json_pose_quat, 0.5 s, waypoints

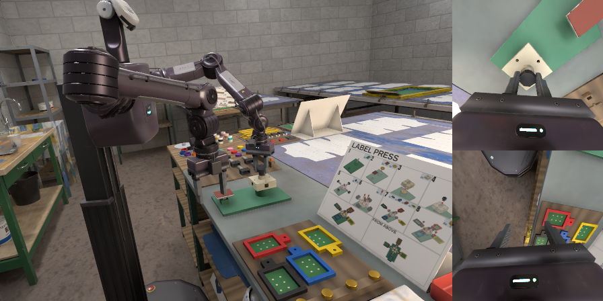R 353 -291 211, 0 0 -100, 82 57 0, 70. L 537 87 126, 0 0 -100, -87 49 0, 32. Base. Camera 428 -1051 575, -3 96 -29, 100 0 -9
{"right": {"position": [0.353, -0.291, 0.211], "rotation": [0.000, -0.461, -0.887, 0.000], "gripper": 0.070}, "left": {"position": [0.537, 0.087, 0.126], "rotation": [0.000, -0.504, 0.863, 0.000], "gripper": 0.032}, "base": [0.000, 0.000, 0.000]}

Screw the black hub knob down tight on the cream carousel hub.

{"right": {"position": [0.353, -0.291, 0.210]}, "left": {"rotation": [0.000, -0.459, 0.889, 0.001], "gripper": 0.047}}
